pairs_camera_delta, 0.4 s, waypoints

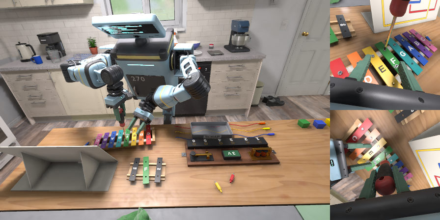R -214 29 793, 3 85 53, -38 50 -78, 32. L -172 111 903, -50 83 -25, -77 -30 56, 60. Base. Camera 637, -5 -85 -53

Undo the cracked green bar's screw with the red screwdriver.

R: position x=-1 y=+2 z=+4 rotation rx=-2.8 ry=-44.2 rz=-27.1 grip=-32 | L: position x=+0 y=+1 z=+0
